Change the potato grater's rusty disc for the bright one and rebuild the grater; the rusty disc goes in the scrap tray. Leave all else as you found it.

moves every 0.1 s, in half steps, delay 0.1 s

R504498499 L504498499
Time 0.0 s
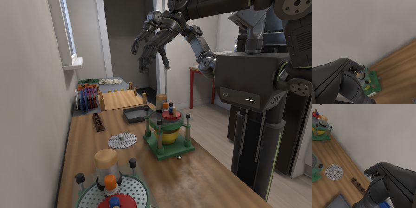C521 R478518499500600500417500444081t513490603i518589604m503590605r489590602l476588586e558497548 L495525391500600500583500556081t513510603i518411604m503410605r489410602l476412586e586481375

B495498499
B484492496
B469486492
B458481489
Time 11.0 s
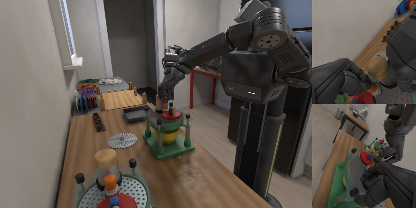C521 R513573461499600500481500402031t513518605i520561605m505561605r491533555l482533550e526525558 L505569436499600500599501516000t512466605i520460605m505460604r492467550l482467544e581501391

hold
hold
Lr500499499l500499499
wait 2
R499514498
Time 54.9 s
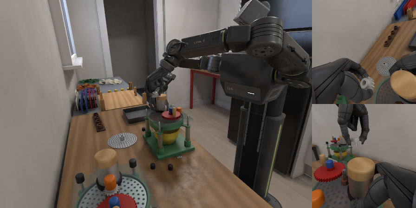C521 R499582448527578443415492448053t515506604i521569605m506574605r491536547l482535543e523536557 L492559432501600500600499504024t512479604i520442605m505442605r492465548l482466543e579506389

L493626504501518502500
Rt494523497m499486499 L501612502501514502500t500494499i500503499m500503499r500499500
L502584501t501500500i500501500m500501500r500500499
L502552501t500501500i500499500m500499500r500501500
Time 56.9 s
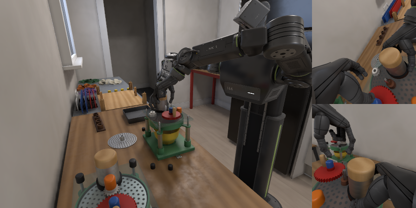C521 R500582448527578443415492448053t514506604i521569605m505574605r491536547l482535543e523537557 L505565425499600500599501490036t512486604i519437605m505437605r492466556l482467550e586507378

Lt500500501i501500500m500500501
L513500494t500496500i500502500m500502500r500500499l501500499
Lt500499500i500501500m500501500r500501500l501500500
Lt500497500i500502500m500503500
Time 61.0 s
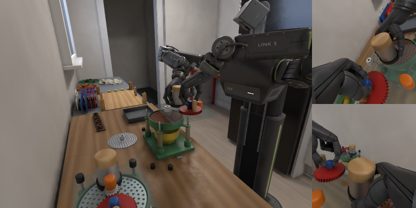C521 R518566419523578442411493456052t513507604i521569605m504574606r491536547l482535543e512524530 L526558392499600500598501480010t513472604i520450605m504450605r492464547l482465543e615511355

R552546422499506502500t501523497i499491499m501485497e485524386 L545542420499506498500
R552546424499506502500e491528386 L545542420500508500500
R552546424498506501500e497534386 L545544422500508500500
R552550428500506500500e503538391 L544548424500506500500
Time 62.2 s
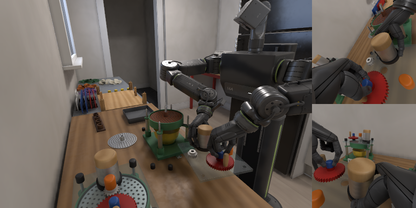C521 R537597388517578440407492464052t514507605i520569605m505574606r491536547l482535543e512543484 L542589360500600500596501471010t513472604i520450605m504450605r492464547l482465543e637531345

R502600501e513568488 L504596499
R501590504e512562492 L502586501
R502578506e513554494 L501574504t500481492m501509496
R500560506e510546499 L501558504
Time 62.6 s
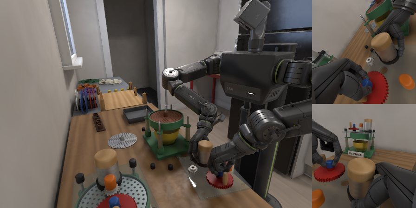C521 R537613387517578439407492464052t514507605i520569605m505574606r491536547l482535543e514553482 L543605359500600500596500471010t513472604i520450605m504450605r492464547l482465543e635536345

R500544506e509542503 L501542504
R500526506 L501524504
hold
hold
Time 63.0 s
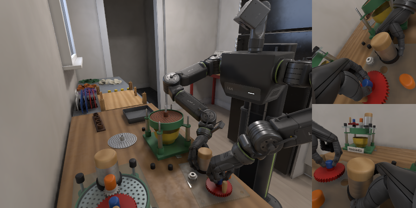C521 R537619387517578439407492464052t515507605i521569605m506574605r491536547l482535543e516560482 L543611359499600500596501472010t513473604i520450605m506450605r492464547l482465543e633539345

hold
R501508502t499517499i498493500m499489499 Lt500485495i498508497m499506498
Rt499506500i499498500m500496500 Lt500495498i499503499m500502499
R501506502t500499500i500501500m500501500 Lt500501500i500499500m500499500
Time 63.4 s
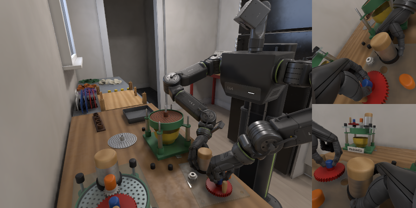C521 R537619387517577439407492463053t516507605i520570605m506575605r491536547l482535543e516561483 L543611360499600500596501472010t512473604i520450605m505450605r492464547l482465543e633539345

Rt499499500m500501500 L501502502i500498500m501499500
Rt499498500i500502500m500501500 Lt501501500i500498500m500498500
R501502502t499497500i500503500m499502500 L501498504t500502500i500497500m500497500
R501480502t498493500i500508500m499506500r500499501l500500501 L501480504t500505500i500493500m500494500r500501501l500500501
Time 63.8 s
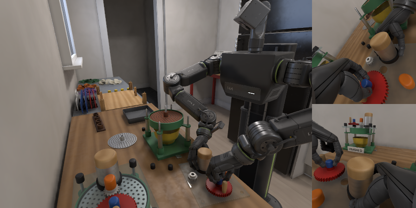C521 R537620387517577439407492463056t517505605i521571605m507577605r491536547l482535543e516561483 L543612360500600500596501471015t513475604i520448605m505448605r492464547l482465543e633539345

R501452502t496489499i499513499m499510500r500499504l500499503 L501462504t500507500i500492500m500492500r500502503l500501503
R501414502t496492499m499507500r500499503l500499502e486442502 L502446506t500505500m500494500r500501505
R500384506t498497500i499503500m499501500r500499505l501499504e483424507 L502444508l501502504
R496368514505498503500t499501500m500497500r500499504e481406514 L502456506r500500502l500500503
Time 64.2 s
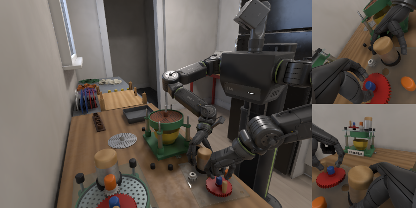C521 R537612387517578439407492464076t513496604i520584604m506585605r492534551l482534546e515557483 L543606360500600500596500471029t512481604i520440605m505440605r492466551l482466546e634538345

R488364524509496503500i500498501r500500504l500499503e481398527 Lr500500502
R473372542517490509500t500501500m500498500r500500502e482386545 L501490502l500500501
R461384560527484513500t500504500i500496500m500497500l500500502e485380563 Lr500500502l501501502
R449402580534480517500t500509500i500491500m500492500e491384580 Lr500500502
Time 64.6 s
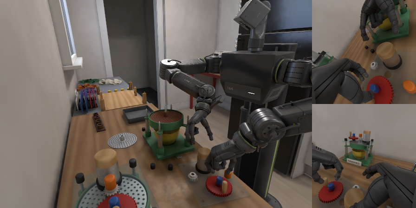C521 R534591391516582445408492461072t513497604i520582605m506582605r492534555l482533549e512541487 L543602360500600500596500471030t512482604i520439605m505439605r492466553l482466549e635536345

R438420594537478518500t500513500i500489500m500488500e496396593
R433436604539478518500t500513500i500488500m500488500e501412602
R428446607539478518500t500512500i500489500m500488500e506426605
R426452610539478518500t500503500i500499500m500499500e511440601
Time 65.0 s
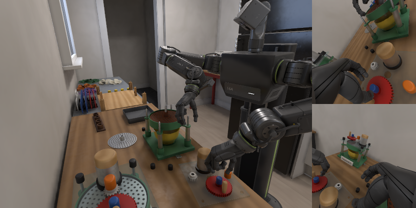C521 R524579406513592464415492449045t513511604i520568605m506569605r492534555l482533550e511524500 L543602360500600500596500471030t512482604i520439605m505439605r492466555l482467550e635536345

R426454610539478520500t500507499i500498499m500497499r500500499l500500498e515450600
R427456612539478520500t500502500i500496500m500496500r500500501l501500500e518460595
R430460609539478518500t500501500i500498500m500498500r500500501e521466585
R441476591534482515500t500505500i500496500m500496500r500500499l500500499e516480566
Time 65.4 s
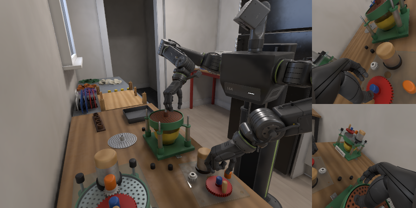C521 R512571424506599485422495437034t513517604i520563605m506564605r492534555l482533550e513515517 L543602360500600500596500471030t512482604i520439605m505439605r492466555l482467550e635536345

R455494568527486513500t500499500i500499500m499500500r500501500l499500500
R473504542519490509500t500504500i500497500m500497500r500500499l500500499
Rt500498500i500500501m500499500r500500501l500500501
Ri500501500
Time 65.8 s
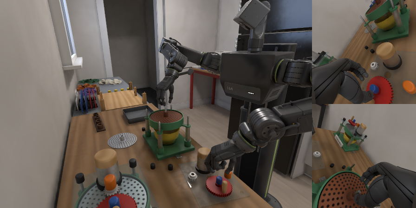C521 R505570435500600499428500431030t513519604i520561605m505562605r492534555l482533549e515513526 L543602360500600500596500471030t512482604i520439605m505439605r492466555l482467550e635536345

Ri500501500
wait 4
R503498503 L501498504
R504498505 L499498504
hold
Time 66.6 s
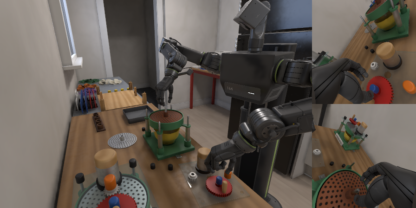C521 R505570435499600501428500431032t513517604i520562606m505561605r492534556l482533550e515513526 L543602360500600500596500471030t512482604i520439605m505439605r492466555l482467550e635536345

hold
hold
hold
R501520502 L502498501
R499542502
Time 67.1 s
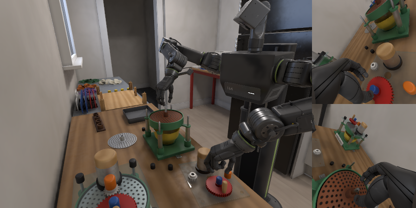C521 R505570436499600501428500431032t513517604i520562606m505561605r492534556l482533550e515513527 L542602361500600500596500471030t512482604i520439605m505439605r492466555l482467550e635536345

R499560502
R501562502t500502500i500496500m500498500
R501552502t500508500i500491500m500492500
R502538501t500511500i500487499m500489500
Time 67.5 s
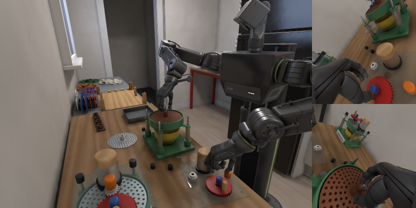C521 R505579436499600501428500431029t513518604i520560606m505560605r492534556l482533550e513517526 L542602360500600500596500471030t512482604i520439605m505439605r492466555l482467550e635536345

R502522501t500511500i500494499m500490500
Rt500500501i500499500m500501500
Rt501505498i499497499m500498498r500500499l501500499
Rt501513495i498493498m500493497r500500497l501500498
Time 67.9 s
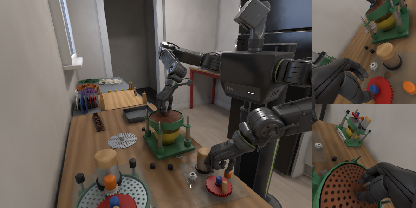C521 R505583436499600501428500431017t513524605i520553605m505554606r492534556l482533550e512519525 L543602361500600500596500471030t512482604i520439605m505439605r492466555l482467550e635536345

R501502502t502519493i498490497m499490496
Rl501500498
Rt502519493i499490497m500490496r500500498l500500498
Rr500500498
R501486502r500500498l500500498e504488501
R501462502e508478506
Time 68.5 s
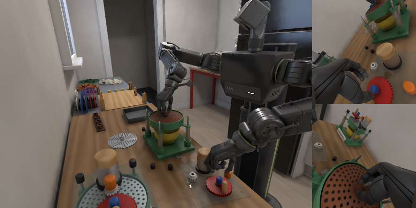C521 R505583436499600501428500431013t513526604i521551605m505552605r492534552l482533547e512519525 L543602360500600500596500471030t512482604i520439605m505439605r492466555l482467550e635536345

R502426501r500500498l501501498e515464508
R502392501e520452513
R500376513e524452524
R490376530r500501498l500500499e527462540
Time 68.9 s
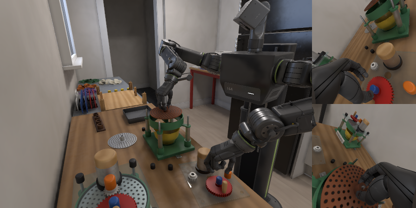C521 R504574436499600501428500431013t513526604i521551605m505553605r492534550l483534545e514514526 L542602360500600500596500471030t512482604i520439605m505439605r492466555l482467550e635536345

R475410557e523488564
R461460587e521518585
R450506607e520546601
R443534617e523562606
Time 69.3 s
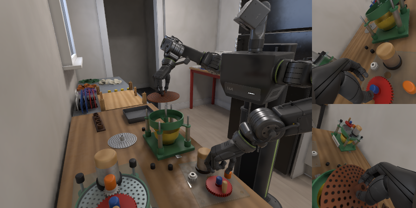C521 R501559443499600501428500431013t513526604i521551605m505553605r492535548l482534544e518511535 L543602360500600500596500471030t512482604i520439605m505439605r492466555l482467550e635536345

R442546622e531568603
R444550621
R444550621
R446548619
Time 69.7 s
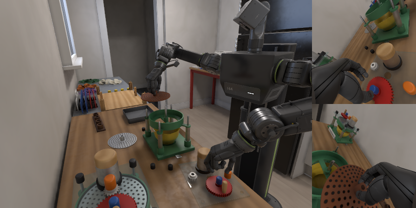C521 R492565462500600500428500430013t513526604i521551605m505553605r492535548l482534544e523522553 L542602361500600500596500471030t512482604i520439605m505439605r492466555l482467550e635536345

R444548619
R444548621
R444550621
R444548621
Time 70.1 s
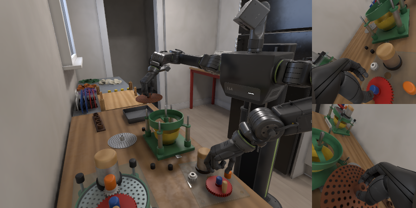C521 R482573481500600500428500430013t513526604i521551605m505553605r492535548l482534544e531533565 L542602361500600500596500471030t512482604i520439605m505439605r492466555l482467550e635536345

R444548619
R444548619
R446548619
R446550619
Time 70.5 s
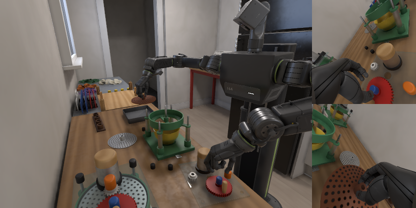C521 R473582500500600500428500430013t513526604i521551605m505553605r492535548l482534544e538541573 L542602361500600500596500471030t512482604i520439605m505439605r492466555l482467550e635536345

R450562611
R457580594
R470590567
R483588541
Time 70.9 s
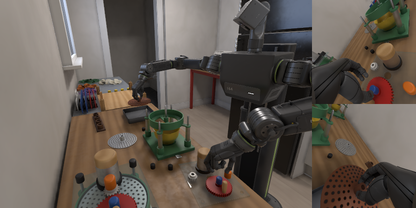C521 R464592518500600500428500430013t513526604i521551605m505553605r492535548l482534544e542544575 L542602361500600500596500471030t512482604i520439605m505439605r492466555l482467550e635536345

R493570519
R500542506
Rt503518493i497489496r499501499l500501499
hold
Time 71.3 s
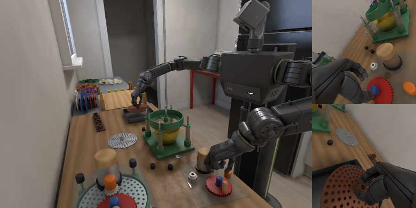C521 R462604523500600501428500430013t513526604i521551605m505553605r492535548l482534544e541544575 L542602361500600500596500471030t512482604i520439605m505439605r492466555l482467550e635536345

hold
hold
hold
hold
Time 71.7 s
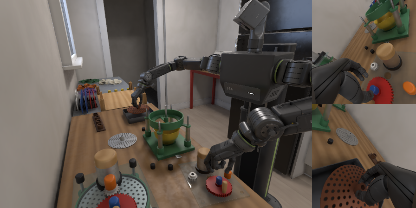C521 R462605523500600501428500431013t514526604i520551605m505552605r491535547l482535543e541544575 L542602361500600500596500471030t512482604i520439605m505439605r492466555l482467550e635536345

R503494497
R505494496
hold
R503496497
Rt501519493r500501500
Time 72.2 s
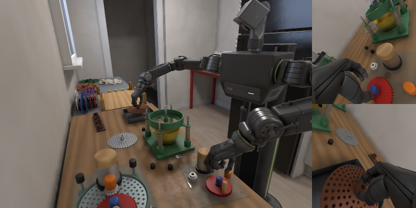C521 R462605523500600501428500430013t514526604i520551605m505552605r491535547l482535543e541544575 L542602361500600500596500471030t512482604i520439605m505439605r492466555l482467550e635536345

hold
hold
R505518503
R506538505
